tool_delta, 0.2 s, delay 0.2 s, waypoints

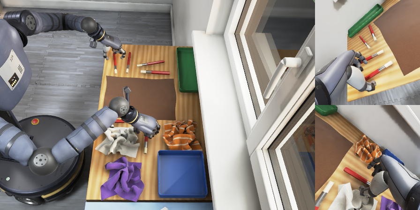R 11 1038 621, 0 100 0, 100 0 -3, 38, tips 15 10 122, 15 84 123, 6 43 74, -10 40 66, -22 39 60. L -162 1042 1057, 0 100 0, -99 0 -12, 38, tips 16 -10 123, 15 -83 121, 6 -44 74, -10 -40 66, -21 -39 59. Base. Camera 1846, 4 80 59, 100 -5 0

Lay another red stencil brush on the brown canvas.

R499500500499499499501t500499494i500500492m501500500r500500500l500500501 L497500500500500501501t499501493i499501492m500500501r500500501l500500500
